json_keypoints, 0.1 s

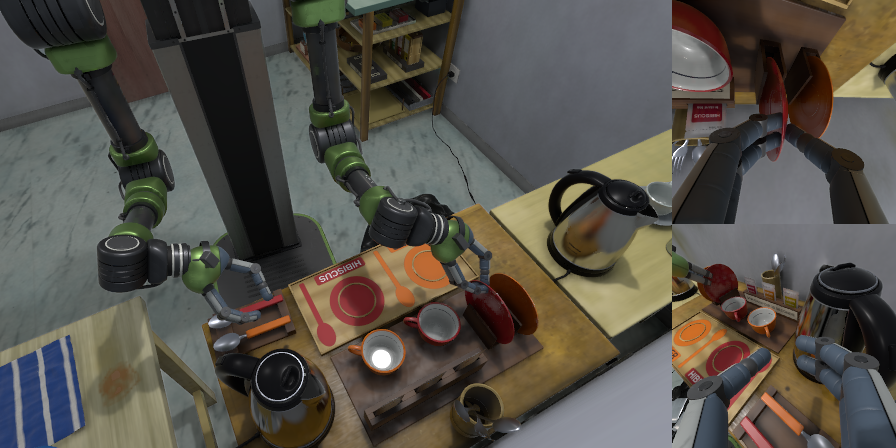R 511 -51 202, 63 60 -49, 69 -72 0, 26, tips 0 -22 146, 12 21 146, -12 21 146. L 591 379 145, 62 41 -67, -35 91 23, 0, tips 0 7 144, 12 -7 146, -12 -7 146. Base. Camera 871 -9 865, -58 18 -80, 33 94 -3
{"right": {"points": [435.9, -124.1, 260.7, 495.3, -34.9, 201.9, 527.1, -68.0, 201.8], "thumb": [0.0, -22.4, 145.6], "index": [11.5, 20.6, 146.2], "middle": [-11.5, 20.6, 146.2]}, "left": {"points": [516.9, 330.2, 225.4, 587.3, 388.3, 146.8, 594.3, 370.2, 142.3], "thumb": [0.0, 7.0, 143.7], "index": [11.5, -6.8, 146.1], "middle": [-11.5, -7.1, 146.5]}, "base": [0.0, 0.0, 0.000]}

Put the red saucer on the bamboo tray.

{"right": {"points": [432.1, -113.9, 255.4, 487.5, -20.6, 199.2, 521.4, -52.4, 199.0], "thumb": [0.0, -22.3, 145.4], "index": [11.5, 21.0, 146.3], "middle": [-11.5, 21.0, 146.3]}, "left": {"points": [503.0, 328.1, 268.5, 573.6, 386.3, 190.2, 580.6, 368.1, 185.6], "thumb": [0.0, -21.5, 124.4], "index": [11.5, 18.3, 132.0], "middle": [-11.5, 18.3, 132.0]}, "base": [0.1, 0.0, 0.000]}
